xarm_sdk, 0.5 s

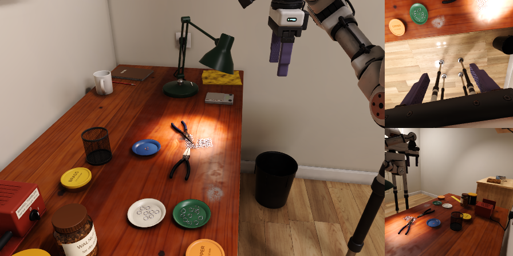R 522 -11 370, 0 0 -100, 11 -99 0, 82. Camera 610 672 596, 14 -85 -51, -99 -16 0
arm.set_servo_cartesian([522.3, -11.2, 370.2, -179.8, 0.2, 6.6])
arm.set_gripper_position(634)

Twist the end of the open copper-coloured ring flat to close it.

arm.set_servo_cartesian([624.5, -40.3, 307.2, -179.7, 0.2, 23.4])
arm.set_gripper_position(470)
